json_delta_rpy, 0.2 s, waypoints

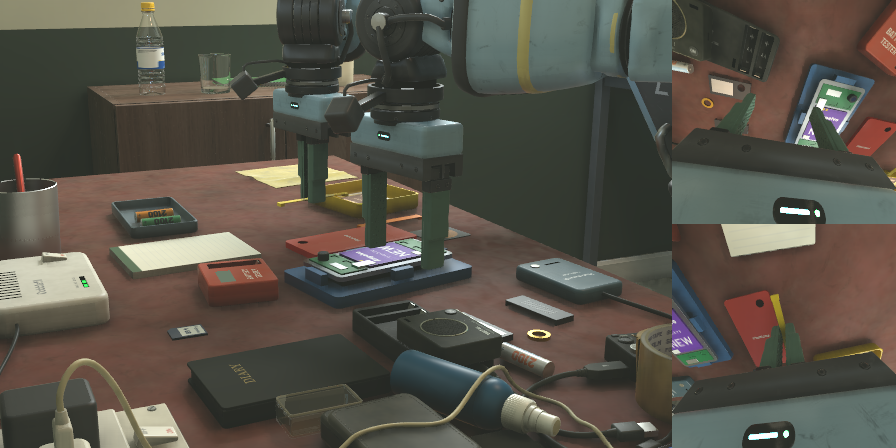R 570 -157 59, 0 0 -100, 18 -98 0, 7. L 580 104 63, 0 1 -100, 19 -98 -1, 77. Camera 954 828 300, -37 -89 -26, -92 39 0

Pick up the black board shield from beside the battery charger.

{"right": {"position": {"x": -1.2, "y": 53.4, "z": 2.0}, "rotation": {"roll": 0.1, "pitch": -0.1, "yaw": 0.0}, "grip": 0.00}, "left": {"position": {"x": -10.6, "y": 32.4, "z": -3.0}, "rotation": {"roll": 0.2, "pitch": 0.5, "yaw": -0.5}}}
